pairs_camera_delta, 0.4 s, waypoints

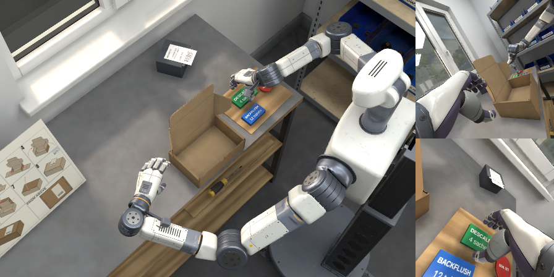R 134 -179 2039, -1 50 87, -73 -60 33, 73, tips 15 3 124, 21 91 126, 4 90 125, -13 91 122, -27 92 108. L -142 120 1732, 30 -19 93, -16 96 24, 60, tips 15 -9 125, 21 -84 126, 4 -83 126, -12 -84 122, -27 -85 109. Base. Camera 2538, 1 -49 -87

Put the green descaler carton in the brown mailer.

R: position x=+10 y=+9 z=+29 grip=-6 thumb thumb_x=+1 thumb_y=+5 thumb_z=+0 index index_x=+0 index_y=-4 index_z=+0 middle middle_x=+0 middle_y=-4 middle_z=+0 ring ring_x=+0 ring_y=-4 ring_z=+0 little little_x=+0 little_y=-3 little_z=+1 | L: position x=-10 y=-25 z=+9 rotation rx=-8.4 ry=+12.4 rz=-9.3 grip=-9 thumb thumb_x=+1 thumb_y=-7 thumb_z=+0 index index_x=+0 index_y=+5 index_z=+0 middle middle_x=+0 middle_y=+2 middle_z=+0 ring ring_x=+0 ring_y=+1 ring_z=+0 little little_x=+0 little_y=+0 little_z=+0 | base forward=+0 left=+0 turn_left=+0.0
